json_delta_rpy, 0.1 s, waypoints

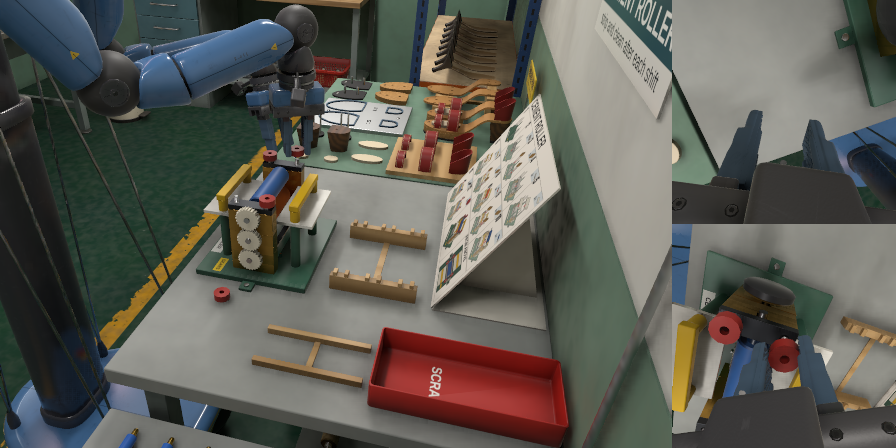R 455 135 1024, 0 0 -100, 87 50 0, 27. L 363 298 953, 25 -15 -96, -50 -87 0, 39. Base. Camera 745 -787 1467, -18 82 -54, 97 24 3

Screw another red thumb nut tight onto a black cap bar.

{"right": {"position": {"x": 0.4, "y": -2.0, "z": -5.7}, "rotation": {"roll": 0.0, "pitch": -0.1, "yaw": 0.0}, "grip": 0.14}, "left": {"position": {"x": -0.1, "y": -0.8, "z": -0.8}}, "base": {"forward": 0.2, "left": 0.0, "turn_left": 0.0}}
